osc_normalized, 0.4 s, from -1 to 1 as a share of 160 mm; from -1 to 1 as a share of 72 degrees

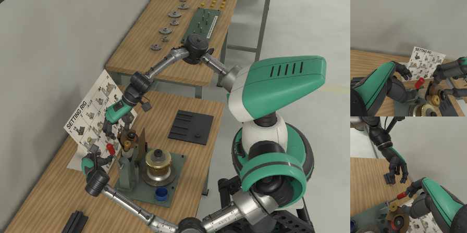R 550 -62 341, 0 0 -100, 92 39 0, 28, tips 15 25 125, 24 68 126, 6 69 126, -10 40 66, -22 39 60. L 600 11 293, -40 -80 -45, -92 31 25, 37, tips 15 -21 125, 24 -73 126, 7 -73 125, -10 -40 66, -21 -39 60. Base. Camera 350 922 1321, 0 -74 -67, -100 0 1

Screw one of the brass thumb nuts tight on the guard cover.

[0.006, -0.001, -0.002, 0.000, 0.000, 0.000, 0.42, 0.000, 0.000, 0.000, 0.000, 0.000, 0.000, 0.000, 0.000, 0.000, 0.000, 0.000, 0.000, 0.000, 0.000, 0.000, 0.000, -0.077, -0.034, -0.059, 0.031, 0.056, 0.23, 0.000, 0.000, 0.000, 0.000, 0.000, 0.000, 0.000, 0.000, 0.000, 0.000, 0.000, 0.000, 0.000, 0.000, 0.000, 0.000, 0.000, 0.000]
